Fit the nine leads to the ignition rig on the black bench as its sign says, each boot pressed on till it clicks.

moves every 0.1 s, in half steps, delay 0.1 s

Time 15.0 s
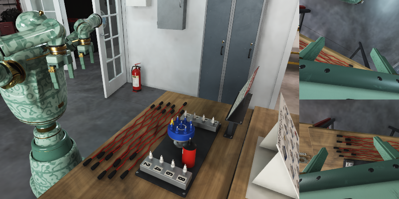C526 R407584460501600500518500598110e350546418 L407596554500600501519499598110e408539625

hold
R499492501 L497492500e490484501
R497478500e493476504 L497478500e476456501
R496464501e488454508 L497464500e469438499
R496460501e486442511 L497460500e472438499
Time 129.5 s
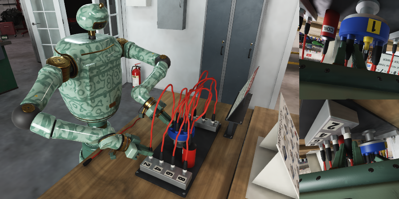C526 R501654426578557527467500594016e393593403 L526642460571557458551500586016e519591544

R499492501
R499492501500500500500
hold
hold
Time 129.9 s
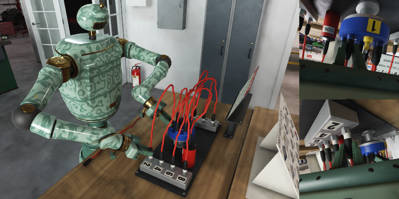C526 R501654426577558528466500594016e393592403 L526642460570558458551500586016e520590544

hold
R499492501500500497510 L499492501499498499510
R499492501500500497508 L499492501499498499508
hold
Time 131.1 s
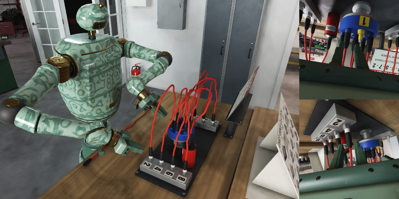C526 R488646422573563526464503593024e380586403 L517634469567562459556494582024e523585548

R469486502482490525500 L502494548532522508500
R469488502480490525500 L502496548532524508500
R467488503481488524500 L499496548531522509500
R467488503481488524500 L499496548532522508500
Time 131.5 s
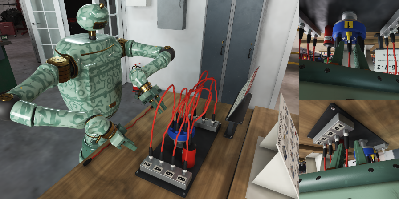C526 R481643423559578522456509589024e379582403 L517633479557574464569480569024e527579556

R467486501481490524500 L500494550532522508500
R470486501481490524500 L500494550532522508500
R467486501482490525500 L500496552531522509500
R466490502482490525500e513480496 L499498551531522509500
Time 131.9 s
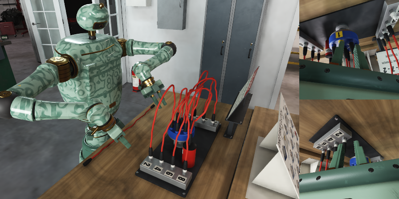C526 R474640423544589514448512584024e380580403 L517632489547584474581471551024e529574563

R465494503481488524500e517484498 L497504555532522508500
R463500505481488524540 L494508558532522508540
R459506506481490524540 L493514562531522506540
R456512506481490524540 L491520566531522506528
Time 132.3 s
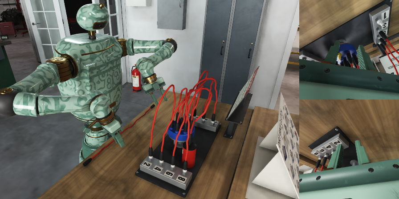C526 R467640423528596504439514578060e382577402 L516634501538591486589467530064e531572570

R453518509480490525500 L488528572532522508500
R452522510480490525500 L487532573532522508500
R450526511481488524500 L484536576532522508500
R449530510482488525500 L482538577532522508500
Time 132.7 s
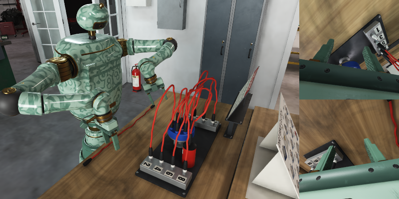C526 R457645425511599491431514571069e385578402 L513640516532595502594468507070e532573575

R447532511482490525500 L484540579532522508500
R449530510481490524500 L484540579532522508500
R449528510481490524500 L484538579532522508500
R447528511481490524500 L484538579532522508500
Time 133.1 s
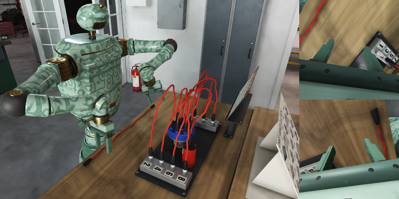C526 R446651427496598478424511564069e389579402 L509649532528594518595474485070e532575579

R446530510480490525500 L484538579532522508500e501526516
R449528510481490524500 L485538580532522508500
R450528509481490524500 L487536579531522506500
R449526510481490524500e549508503 L487536576531522506500
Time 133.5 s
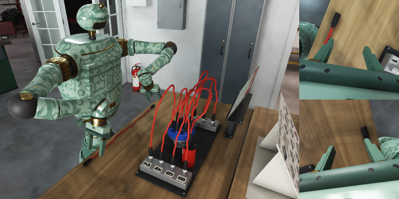C526 R436658429482592464418506557069e396582402 L506656549527590535592486465070e532581583

R453524509482490522500 L485534572530520508500
R460520507485492519500 L487530565525518506500
R469516508488494517500 L490522548520514503500
R477512505491494511500 L492516535514510503500
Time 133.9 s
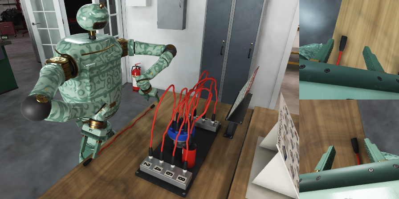C526 R427662430472584453414501552069e406584403 L504663562529584547587497451070e532585584

R487506504 L497508517508504503500
R496502501499500501500 L498502507
hold
hold
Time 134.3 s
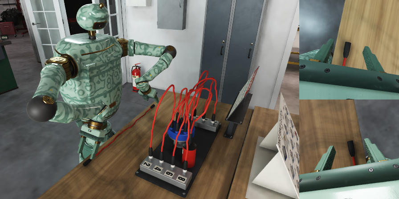C526 R426663431471582451414500551069e408585403 L503664564529582549586500449070e532586584

R497516500500500500460 L500516500500502500460
R496534498500500500460 L499534499500502500460
R496540498500500500476 L499540499500502500466e493540501
R497536500 L501536499499500499500
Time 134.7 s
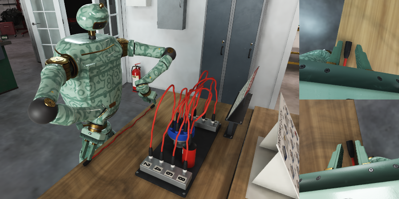C526 R425669430471582451414500551028e408589404 L503669564529582549586500448027e531591584

R499530501500498500500 L500530500
R499524501 L499524501
R500516500 L500516500
R500510500 L500510500
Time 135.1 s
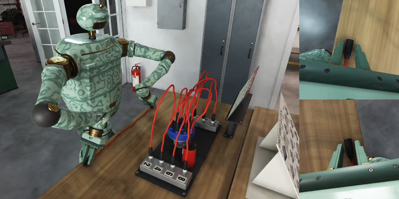C526 R425674430471582450414500550027e409592404 L503675564530582549586500449027e530595584

hold
L499504499
R500504500501500501473 L499504499500500500473
hold
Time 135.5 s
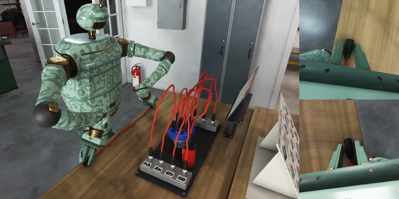C526 R425674430471582450414500550016e409592404 L503675564529582550586501449016e530595584

hold
hold
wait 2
R500480506503500500500 L502480493
R507456513504502499500 L500456489497500500500
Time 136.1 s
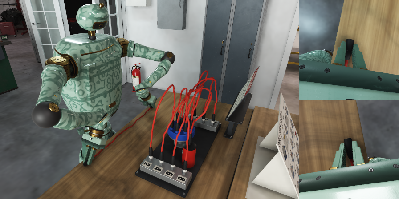C526 R425674430471582450414500550016e409592404 L503675564529582550586500449016e530594583

R524434519505506490500 L502434484490498501500
R536428524507512485500 L510430485482494504500
R547440524509516478500 L523446486476490506500e501466576
R555458523512518472500 L533466488472488508500
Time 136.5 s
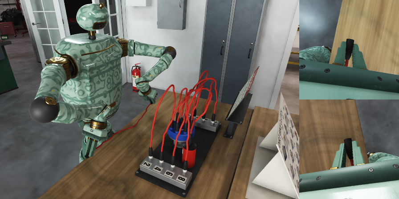C526 R431661434475586455417504555016e409583403 L504662561527587542587497451016e532584591

R556468521514520471500 L536476488469490505500
R557470520515520469500 L536478488467490506500
R556470521515520469500 L537478490467490506500
R557470520514518468500 L538476491467488506500
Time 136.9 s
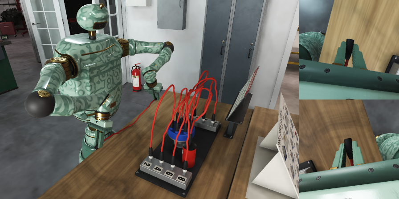C526 R442654439489594467427515567016e406580402 L512657558519595524591492460016e527584611

R559470521514518468500 L537476490467488503500
R557470520514520468500 L537476487469488505500
R557470520515520469500 L537476487467490506500
R559468519515520469500 L539474488467490506500
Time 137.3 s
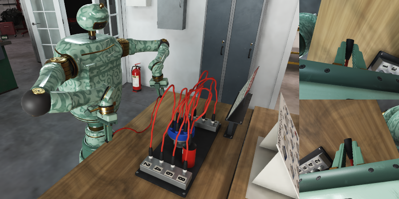C526 R454648443506597476442523578016e405578402 L520652556515599504595487470016e521582625

R557468520514520468500 L537472490466490505500
R557468520514520468500 L539472488466488505500
R557468520514518468500 L539472488467488506500
R559466519512518469500 L539472488467488506500
